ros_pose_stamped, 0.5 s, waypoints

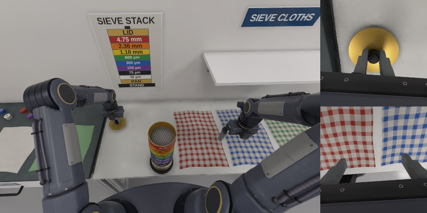R 329 -390 133, 0 0 -100, -8 -100 0, 110. L 563 196 25, 0 0 -100, -8 -100 0, 21. Base. Head -6 50. Camera 50 -9 751, 64 -7 -77, -11 -99 0
right_pose: {position: {x: 0.3291, y: -0.3902, z: 0.1327}, orientation: {x: -0.999, y: 0.042, z: -0.001, w: 0.000}}
right_gripper: {position: 0.1100}
left_pose: {position: {x: 0.5630, y: 0.1960, z: 0.0252}, orientation: {x: -0.999, y: 0.042, z: 0.001, w: 0.002}}
left_gripper: {position: 0.0207}
base: {forward: 0.0000, left: 0.0000, turn_left: 0.000}
head: {pan: -0.113, tilt: 0.873}

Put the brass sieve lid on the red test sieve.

right_pose: {position: {x: 0.3292, y: -0.3903, z: 0.1326}, orientation: {x: -0.999, y: 0.042, z: -0.001, w: 0.000}}
left_pose: {position: {x: 0.5546, y: 0.1882, z: 0.0884}, orientation: {x: -0.999, y: 0.042, z: 0.001, w: 0.002}}
left_gripper: {position: 0.0091}
